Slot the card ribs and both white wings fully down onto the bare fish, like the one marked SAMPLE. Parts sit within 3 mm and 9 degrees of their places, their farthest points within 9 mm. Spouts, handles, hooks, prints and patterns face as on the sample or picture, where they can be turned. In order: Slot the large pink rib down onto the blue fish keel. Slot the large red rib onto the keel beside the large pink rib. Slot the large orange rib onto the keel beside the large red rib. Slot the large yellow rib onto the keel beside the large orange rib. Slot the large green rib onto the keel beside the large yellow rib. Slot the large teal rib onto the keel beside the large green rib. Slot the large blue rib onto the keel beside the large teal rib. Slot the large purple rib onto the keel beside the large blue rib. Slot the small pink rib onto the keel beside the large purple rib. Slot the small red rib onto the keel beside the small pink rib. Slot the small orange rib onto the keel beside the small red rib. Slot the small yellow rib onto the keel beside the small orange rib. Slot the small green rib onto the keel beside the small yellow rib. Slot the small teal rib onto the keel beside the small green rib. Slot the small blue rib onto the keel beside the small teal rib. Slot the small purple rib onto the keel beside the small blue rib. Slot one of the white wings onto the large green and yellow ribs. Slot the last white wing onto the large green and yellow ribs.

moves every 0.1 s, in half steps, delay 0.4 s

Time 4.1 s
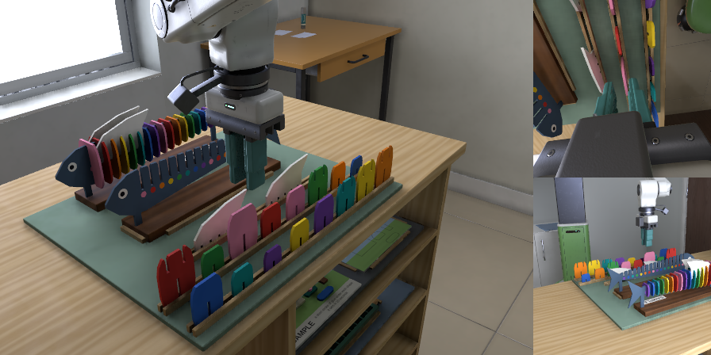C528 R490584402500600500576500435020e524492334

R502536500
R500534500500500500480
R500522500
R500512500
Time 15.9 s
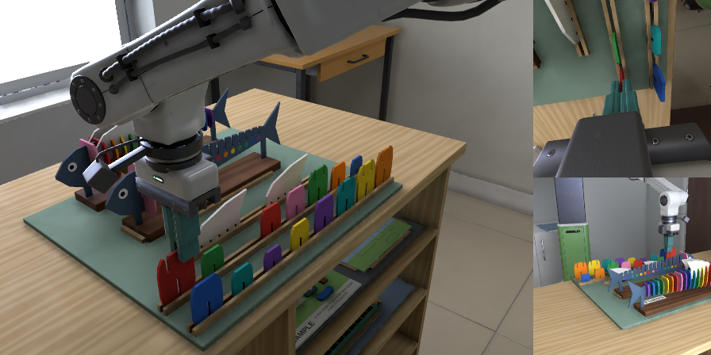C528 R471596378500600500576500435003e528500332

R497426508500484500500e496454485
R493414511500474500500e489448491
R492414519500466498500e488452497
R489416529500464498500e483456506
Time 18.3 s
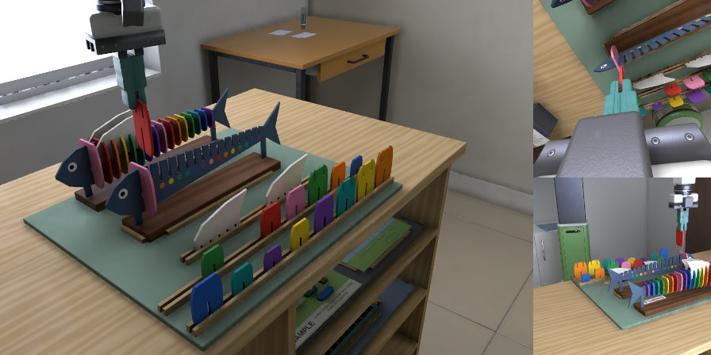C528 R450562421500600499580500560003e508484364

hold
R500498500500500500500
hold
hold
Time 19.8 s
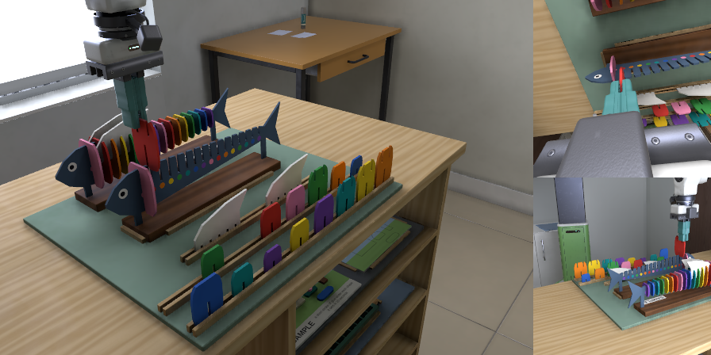C528 R449571424501600500566500576003e507490371

R502540500
R500538500
R500534500
R502530500e503510508
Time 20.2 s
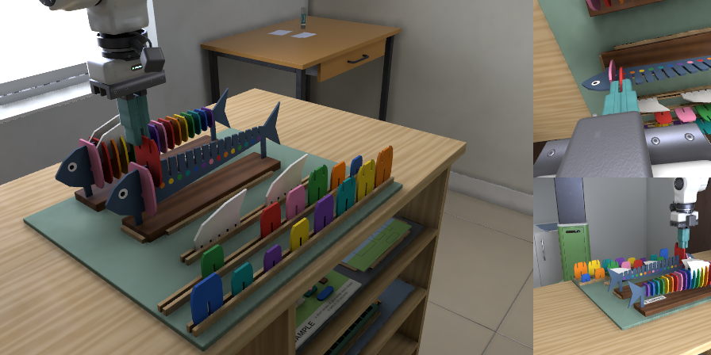C528 R449578424501600500566500576003e508495373

R502522500
R500516500
R500510500
hold
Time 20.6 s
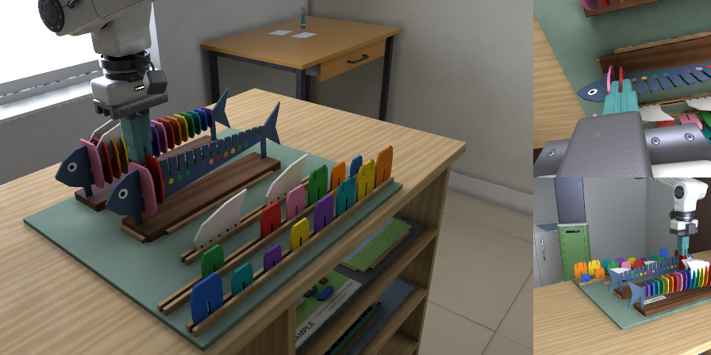C528 R449586424501600500566500576003e509499376

hold
hold
hold
R502504500
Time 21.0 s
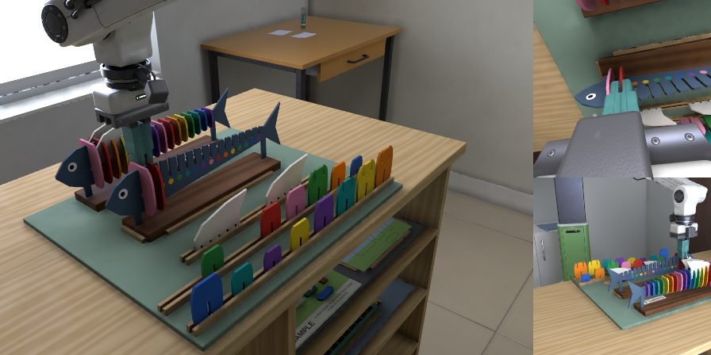C528 R449588424501600500566500576003e509499377

R502500500502500502510
R502500500502500502507
hold
hold
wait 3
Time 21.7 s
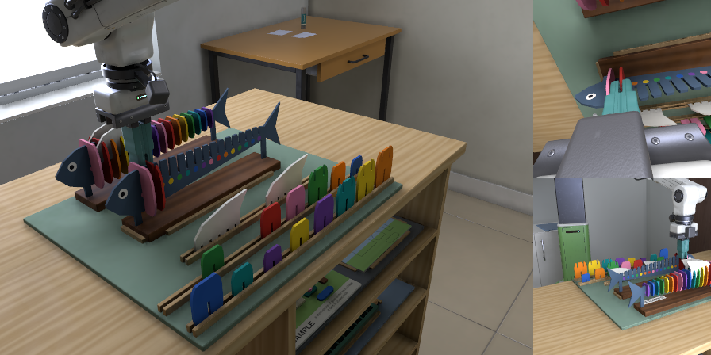C528 R449588424500600500566500575006e509499376

hold
R502486500
R502474500
R500468500
R500470500500502498510
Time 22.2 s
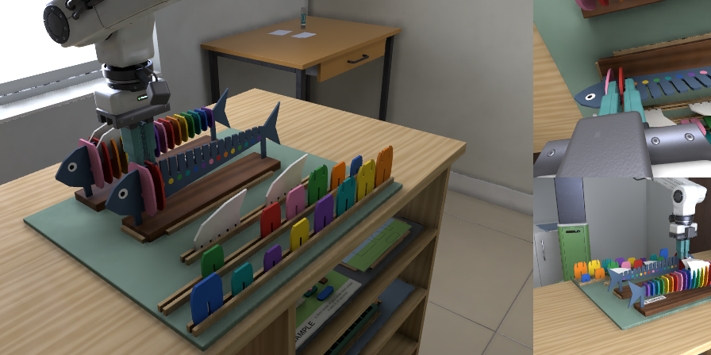C528 R449588424500600500566500576010e509500376

R510482501500510498500
R524494505500518500500
R543500511500528500500
R561500515500534500500e504488466
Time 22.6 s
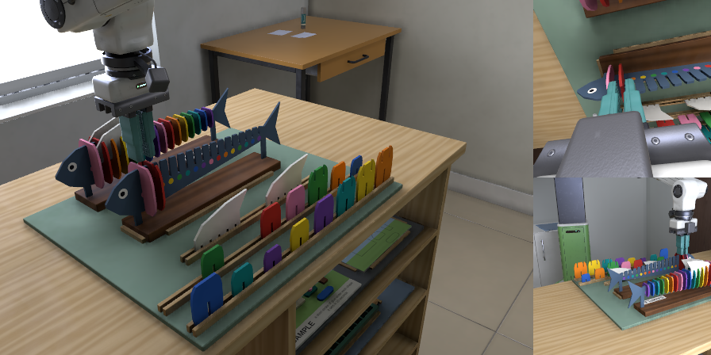C528 R449583424500600500566500575010e509497374

R576500518500538500500
R588498522500538500500
R594500524500536500500
R596500524500536500500
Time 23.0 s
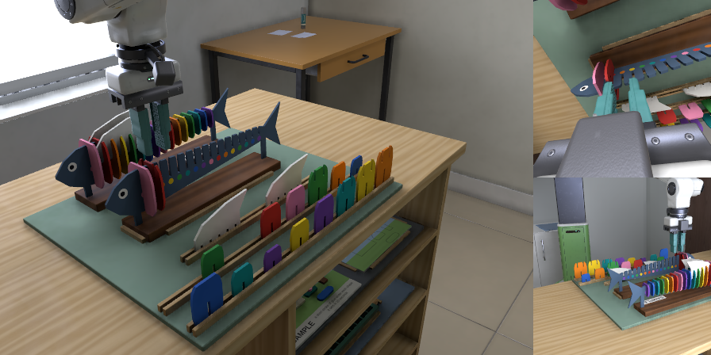C528 R456582426500600501577500564020e509496370

R596500524498538498500e501492488
R596502524498538498500e498490496
R596504524500536500500e498494502
R598506525500536500500e500502504
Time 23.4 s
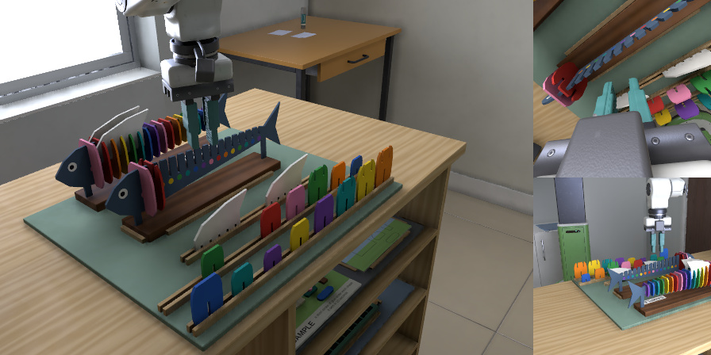C528 R475582431499600501592500540020e510494362

R598510525500536498500e497502514
R596512524500538498500e496506522
R596514524500538500500
R596514524500536500500
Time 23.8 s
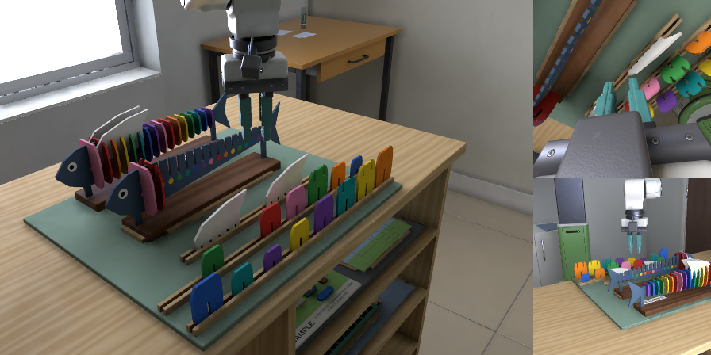C528 R496582436499600500599501513020e510493361

R596514524500536500500
R596514524498536500500
R596514522498536498500e494512556
R592514522500538498500
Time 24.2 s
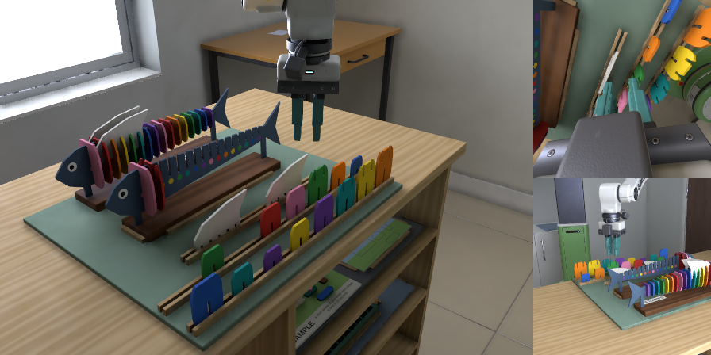C528 R517585442500600500599501485020e510494365

R580512521500538500500
R571508518500536500500
R551506514500530500500
R531504507500522500500
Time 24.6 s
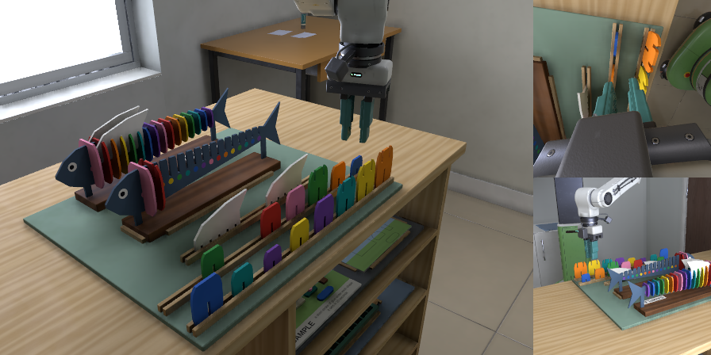C528 R537589447500600500591500458020e509498375

R516500504500512500500
hold
hold
R498500500
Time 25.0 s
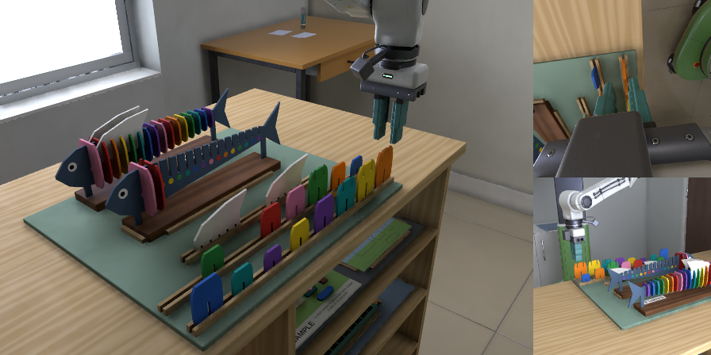C528 R551590450499600500578500437020e509500386

hold
hold
hold
Re503510490
Re512530479
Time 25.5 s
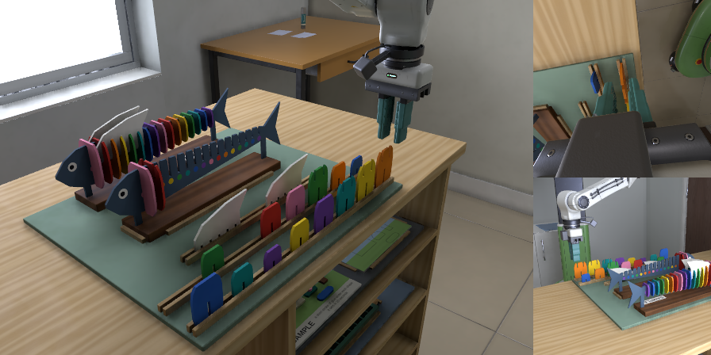C528 R552590451500600500576500435020e509500388

Re520546468
Re524552464
Re519540474
hold
hold
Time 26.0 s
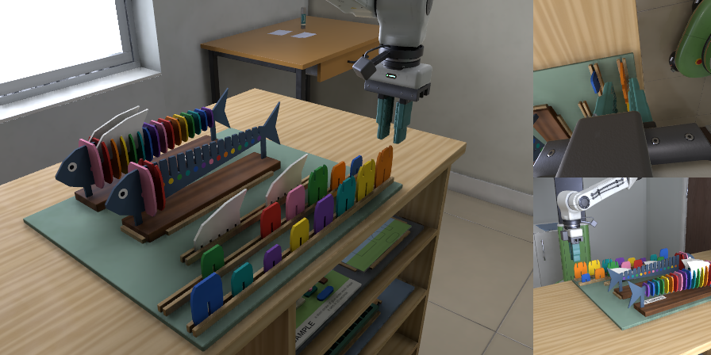C528 R552590451500600500576500435020e510503385

hold
R500510500
R500520500
R502524500
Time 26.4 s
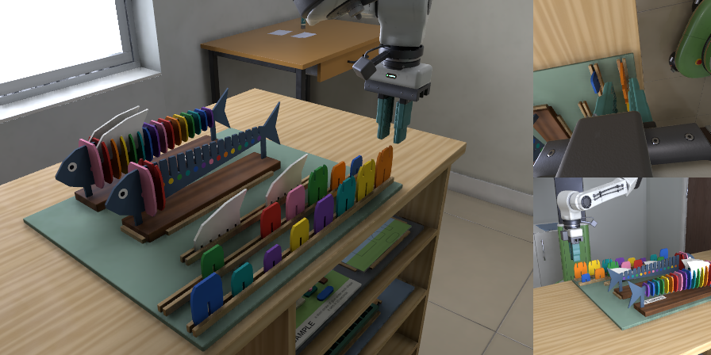C528 R552590451500600500576500435020e514511380

R502522500500500500480
R500518500
R500510500
R500504498
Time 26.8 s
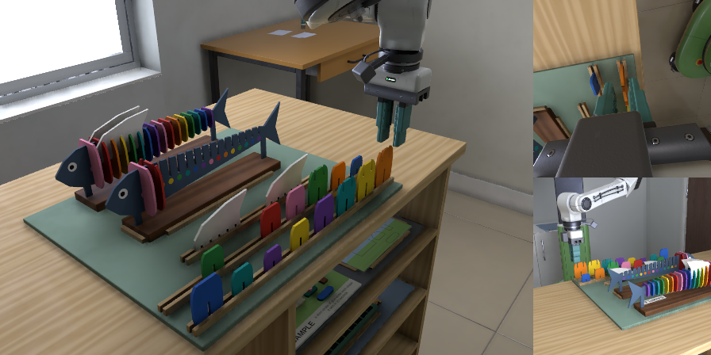C528 R552593451500600500576500435020e514512380

hold
R500500500
hold
hold
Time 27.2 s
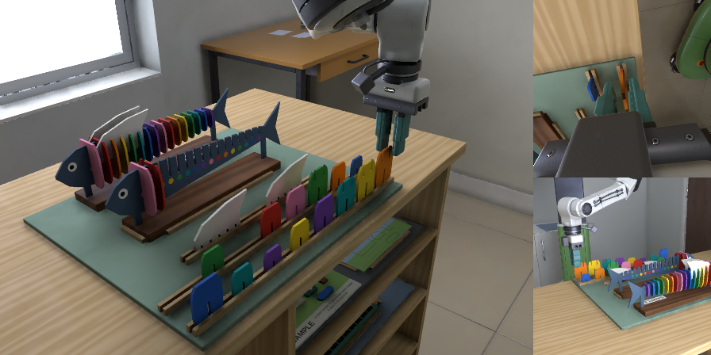C528 R552597451500600500576500435020e515514381

hold
R500482500
R500464500
R500440500
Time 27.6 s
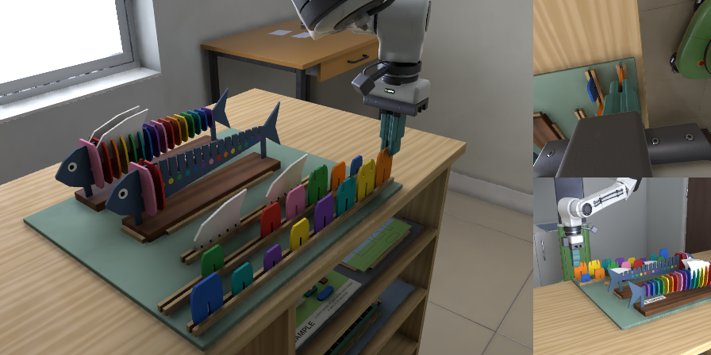C528 R552597451500600500576500435003e515514381

R500424500
R498418498500498500500
R494422497500494500500
R476442495500482500500
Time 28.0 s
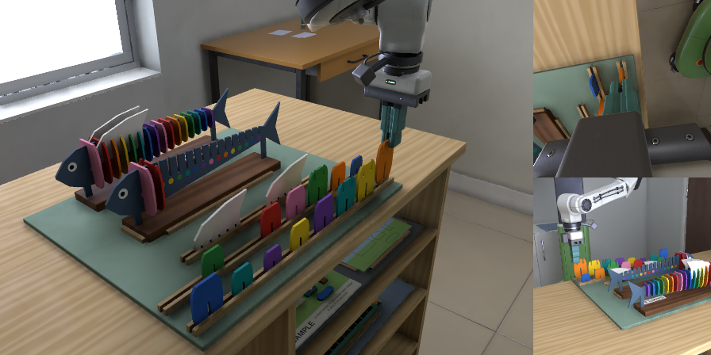C528 R552592451500600500576500435003e514512380

R457466491500470500500
R439484485500464498500
R424492482500462498500
R410496480500460500500
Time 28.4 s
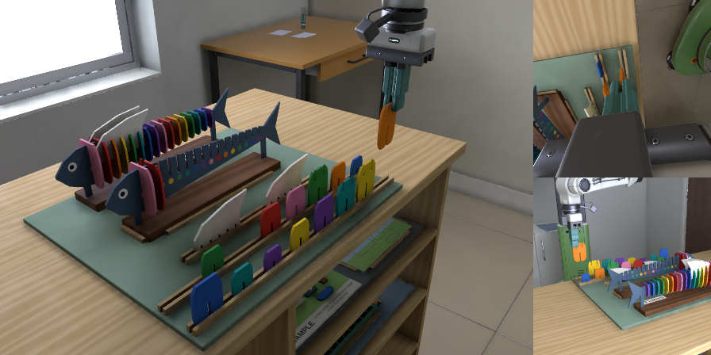C528 R550575450499600500578501437003e511505379

R404496480500460502500
R400496477500462502500e504482460
R400494477500462500500
R402494477500462500500
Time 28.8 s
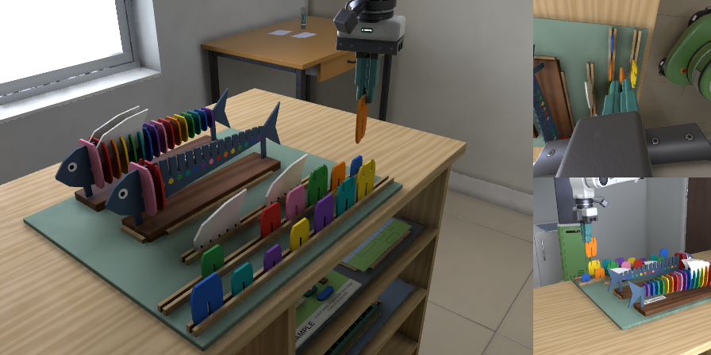C528 R536571447501600500592500461003e511502370

R404494478500462500500
R402494477500460502500
R402494477500460502500
R402494477500462500500e496490502
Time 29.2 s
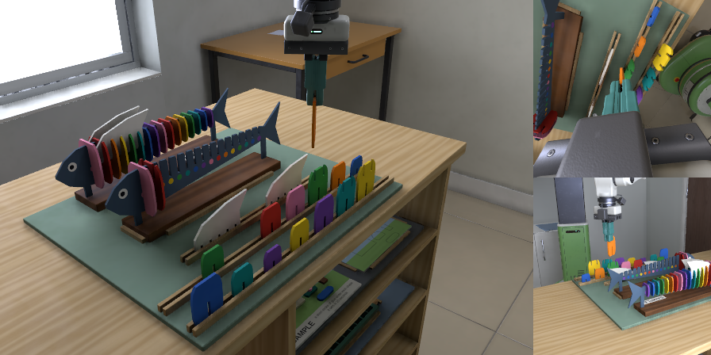C528 R514570442500600500599500489003e513499361

R402494479500462500500
R400494479500462502500
R402494477500460502500
R404494478500460502500
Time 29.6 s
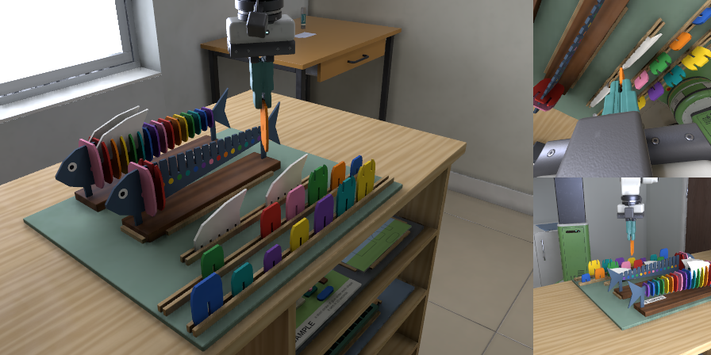C528 R496569438500600500599500515003e513499358

R408496480500462502500e487486531
R416496481498462502500
R427496484500462502500
R449498490500468500500
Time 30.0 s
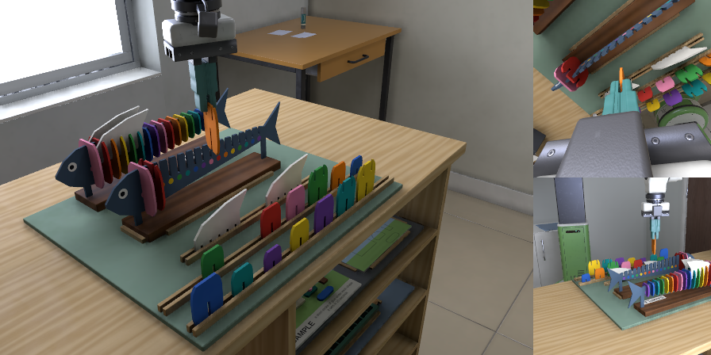C528 R472568432501600500588499547003e512498360

R468498495500476500500
R484498496500486502500
hold
hold
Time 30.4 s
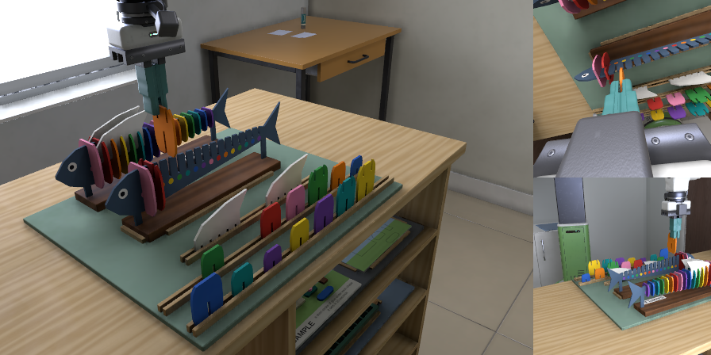C528 R454567428501600500572500570003e509495367

hold
hold
R502506500
R502514500
R500520500
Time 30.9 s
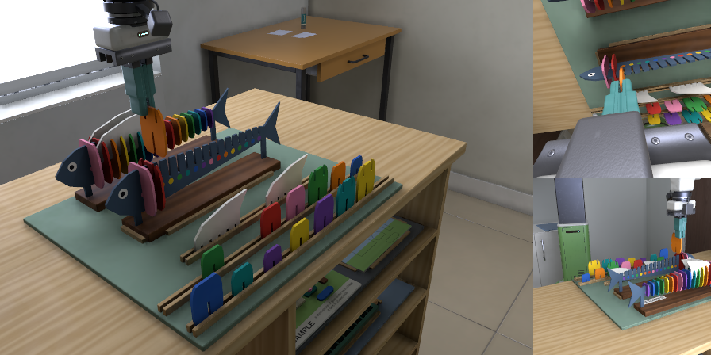C528 R451567428500600500565500576003e509495370

R500522500
R502526500
R500530500
R500534500
R500536500
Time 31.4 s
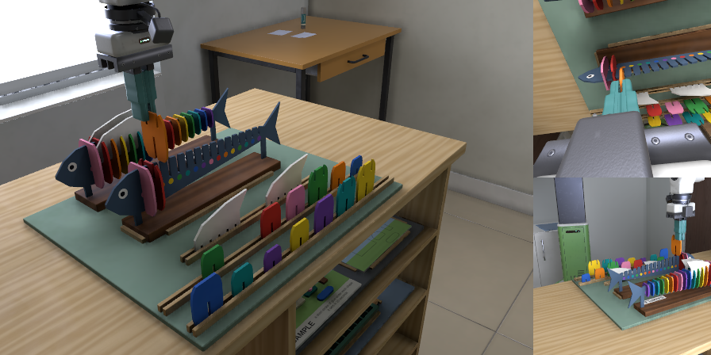C528 R451570428500600500565500576003e509497370

R502536498
R502536500
R500536500e503512510
R500536500e503510510
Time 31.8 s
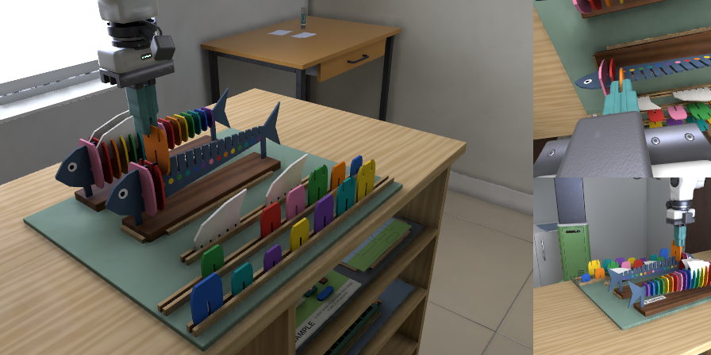C528 R451576428500600500565500576003e510500372

R500532500
R502528500
R502522500
R500516500
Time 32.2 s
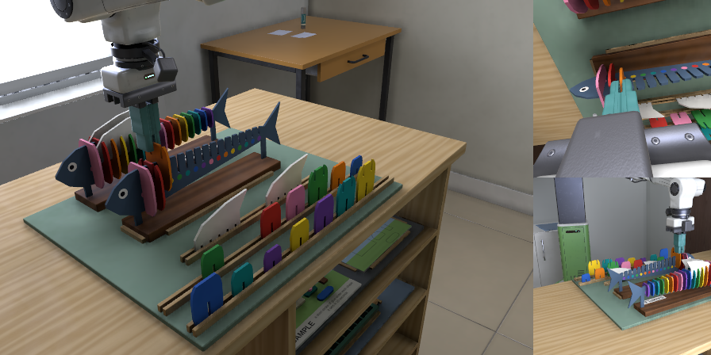C528 R452583428500600500565500576003e511503374

R500510500
hold
hold
hold
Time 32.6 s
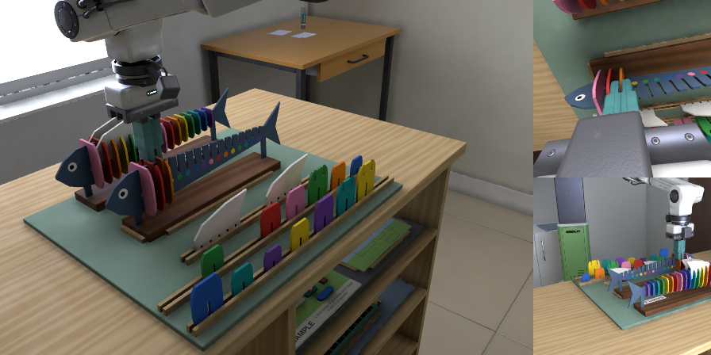C528 R452588428500600500565500576003e511505376

hold
R502504500
R502500500502500500510
R502500500502500500507
R502500500500500500500
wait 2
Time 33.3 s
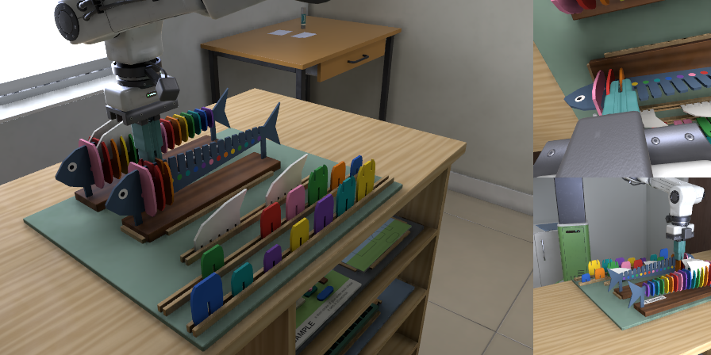C528 R452588428500600500565500576003e511505377

hold
hold
hold
R500486500
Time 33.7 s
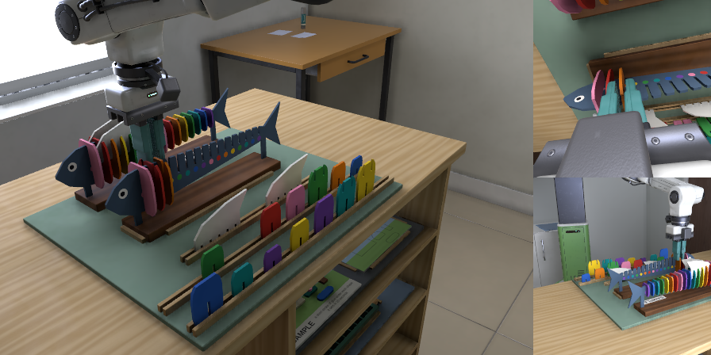C528 R452589428500600500565500576013e511505376

R500472500500502500500
R500468500500506500500
R502472500500512500510
R510484501500522500500
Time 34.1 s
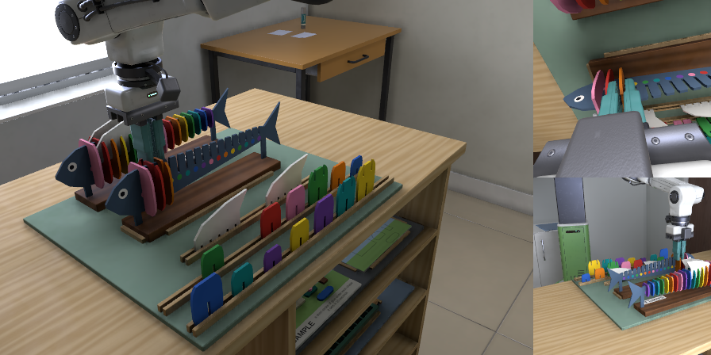C528 R452588428500600500565500576010e511505376

R520494502500532500500
R540500504500538500500
R558500506500538500500e508500463
R573500510500538500500e511500457
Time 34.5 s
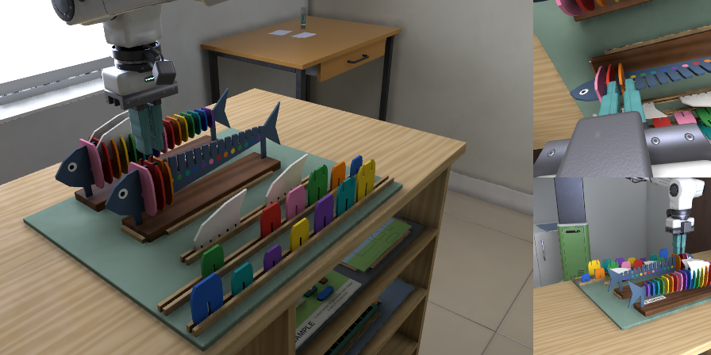C528 R452582428500600500570500571010e511503374

R583500511500538500500e513502457
R591500510500538498500e512504461
R595500510500538498500
R595502510500538500500
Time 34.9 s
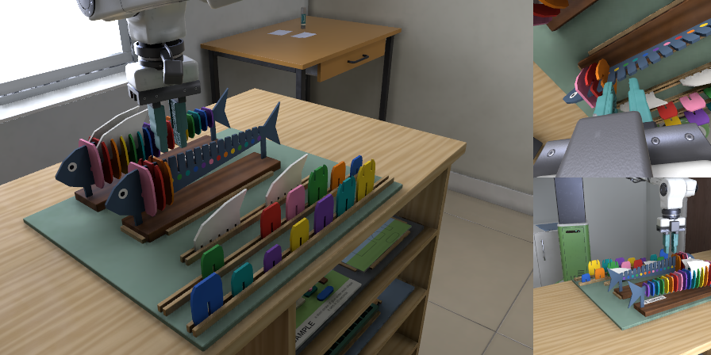C528 R462582429500600500587500549020e512503368

R595504512500538500500
R595508512500538498500e507504487
R595512512500536498500e505504492
R595514510500536498500
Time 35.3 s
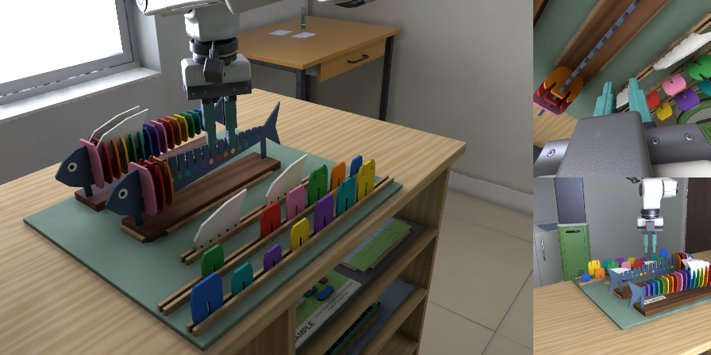C528 R482582432500600500598500522020e515504359

R595516510500538500500
R595516512500538500500
R595518512498538500500
R593516512498538500500
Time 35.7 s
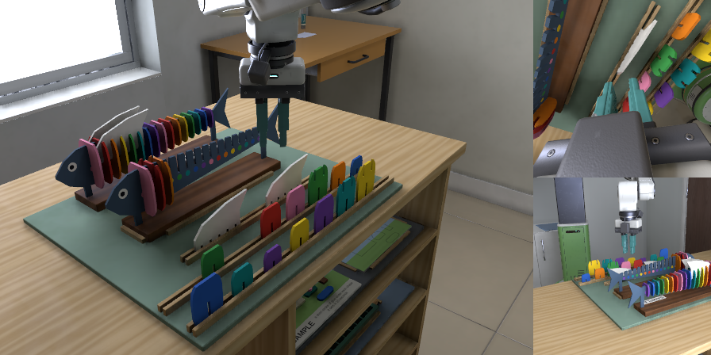C528 R502584434500600500600500494020e517505355

R589514512500538498500
R580512509500538498500
R566510507500536500500
R548508505500532500500
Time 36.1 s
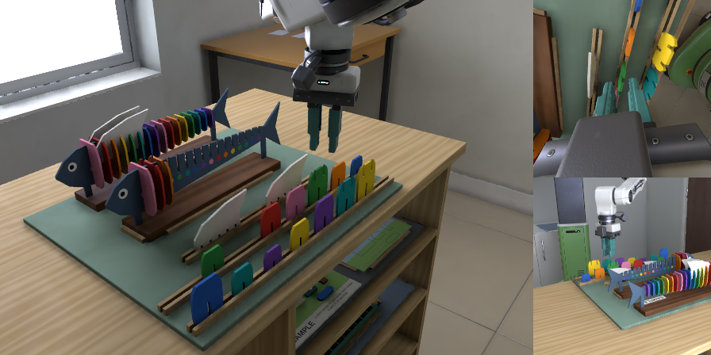C528 R523588437499600500594500466020e518508356

R530506503500524500500
R514502502500512500500
hold
hold
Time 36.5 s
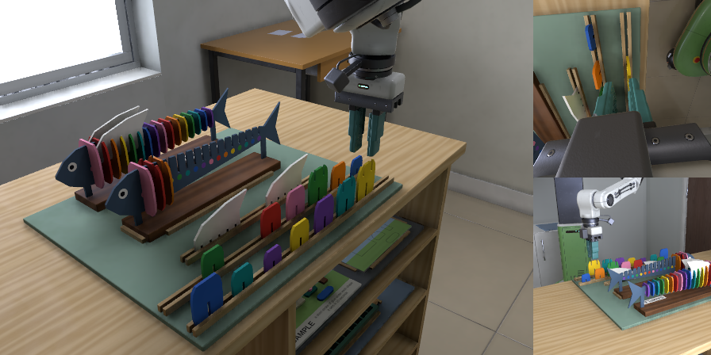C528 R539591439500600500581500441020e517510361

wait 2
R500508500
R500518500
R500524500
R500524500500502500480
